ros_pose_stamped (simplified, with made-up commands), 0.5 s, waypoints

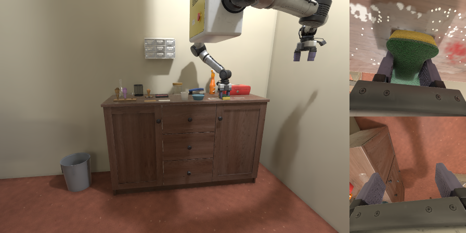R 628 54 1097, 0 0 -100, 0 -100 0, 94. L 268 378 820, 1 0 -100, 100 -4 1, 46. Base. Camera -368 -985 1067, 16 95 -27, 99 -17 0
right_pose: {position: {x: 0.6278, y: 0.0543, z: 1.0974}, orientation: {x: -1.000, y: 0.000, z: 0.000, w: 0.000}}
right_gripper: {position: 0.0940}
left_pose: {position: {x: 0.2680, y: 0.3783, z: 0.8197}, orientation: {x: 0.722, y: 0.692, z: 0.006, w: 0.004}}
left_gripper: {position: 0.0459}
base: {forward: 0.0000, left: 0.0000, turn_left: 0.000}

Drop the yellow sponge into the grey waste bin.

right_pose: {position: {x: 0.6267, y: 0.0541, z: 1.0969}, orientation: {x: -1.000, y: 0.000, z: 0.000, w: 0.000}}
left_pose: {position: {x: 0.2162, y: 0.3804, z: 0.8165}, orientation: {x: 0.722, y: 0.692, z: 0.002, w: 0.000}}
left_gripper: {position: 0.0434}
